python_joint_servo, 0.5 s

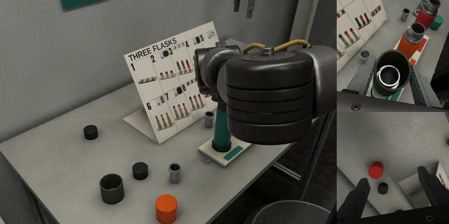R joints 131 53 -126 121 -77 19 108, 436 -381 272, 1 0 -100, -70 71 0, 73. L joints 102 57 -118 130 -24 15 -111, 392 144 222, -7 -78 -62, -100 9 1, 50. Torso joints 759. Base. Camera 305 910 687, 26 -77 -58, -95 -32 0
right.servo_j([2.295, 0.928, -2.201, 2.117, -1.336, 0.333, 1.883])
right.gripper.move(0.073)
left.servo_j([1.784, 0.994, -2.066, 2.265, -0.424, 0.270, -1.934])
left.gripper.move(0.050)
torso.move(0.759)
base.move(0.000, 0.000, 0.000)

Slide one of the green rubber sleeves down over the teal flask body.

right.servo_j([2.288, 0.920, -2.202, 2.107, -1.333, 0.333, 1.881])
left.servo_j([1.727, 0.973, -2.113, 2.226, -0.378, 0.246, -2.003])
